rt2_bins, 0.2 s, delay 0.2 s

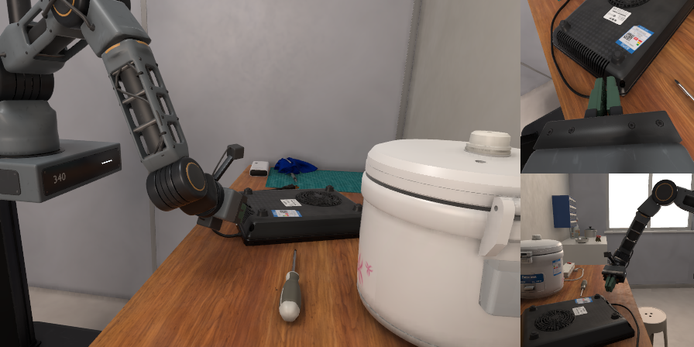R 563 -36 70, 33 80 -50, 92 -38 0, 5. Camera 700 -672 313, -14 96 -24, 99 15 4

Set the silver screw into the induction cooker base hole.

0 137 131 127 128 128 130 255
